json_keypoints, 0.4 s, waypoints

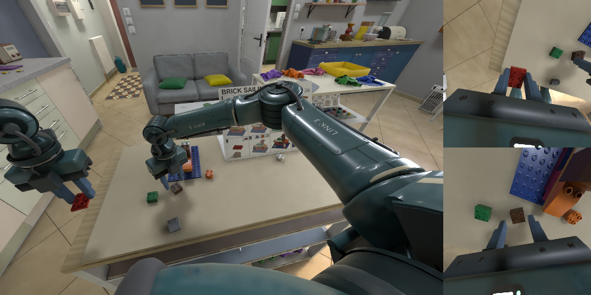R 487 -16 64, 0 0 -100, 35 -94 0, 45. L 446 197 164, -1 0 -100, -5 -100 1, 30. Base. Head -23 40. Camera 107 -33 504, 70 -30 -64, -39 -92 0
{"right": {"points": [487.0, -16.4, 184.0, 475.4, 14.4, 64.1, 498.4, -46.5, 63.9]}, "left": {"points": [446.6, 197.9, 283.6, 444.6, 172.2, 163.7, 446.9, 222.6, 163.4]}, "base": [0.0, 0.0, 0.000], "head": [-0.400, 0.700]}

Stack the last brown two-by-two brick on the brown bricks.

{"right": {"points": [487.5, -16.6, 150.8, 475.9, 14.3, 30.9, 498.8, -46.6, 30.7]}, "left": {"points": [446.8, 197.8, 283.3, 445.4, 187.3, 163.4, 446.4, 207.2, 163.3]}, "base": [0.0, 0.2, 0.000]}
